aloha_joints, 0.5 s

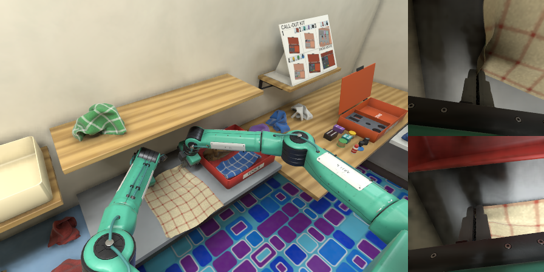R joints 90 12 -99 51 -95 63 -49, 844 -75 866, 36 9 -93, -93 -1 -37, 2. L joints 93 13 -104 52 79 -71 -44, 844 143 867, 36 17 -92, -93 -1 -36, 2. Torso joints 547. Base. Camera 183 281 1605, 64 -46 -61, -58 -81 -1
[1.615, 0.221, -1.824, 0.908, 1.371, -1.237, -0.762, 0.02, 1.573, 0.205, -1.722, 0.897, -1.659, 1.105, -0.860, 0.02, 0.547, 0.000, 0.000, 0.000]

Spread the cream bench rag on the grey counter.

[1.606, 0.197, -1.814, 0.853, 1.389, -1.250, -0.803, 0.03, 1.564, 0.177, -1.710, 0.833, -1.630, 1.127, -0.907, 0.00, 0.547, 0.000, 0.000, 0.000]
